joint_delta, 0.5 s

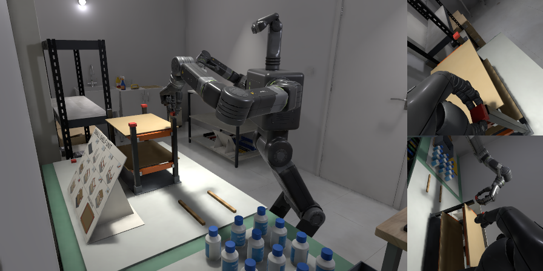R joints 134 103 -103 109 -39 83 101, 303 -375 408, 46 30 -84, -6 95 30, 96, tips 15 -12 123, 23 106 124, 7 106 125, -10 40 66, -21 39 59. L joints 90 42 -70 107 94 -72 2, 437 69 345, 2 -1 -100, -44 90 -2, 21, tips 15 -29 124, 23 -64 125, 6 -65 125, -10 -41 57, -21 -38 54. Torso joints 387. Base. Camera 463 1211 598, -12 -95 -30, -99 13 0

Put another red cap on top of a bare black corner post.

R500500500500500500500500t501500500i500500500m500500500r500500500l500500500 L498475489482486499511485t502481494i499510497m500508497r500500500l500500500 B500500500
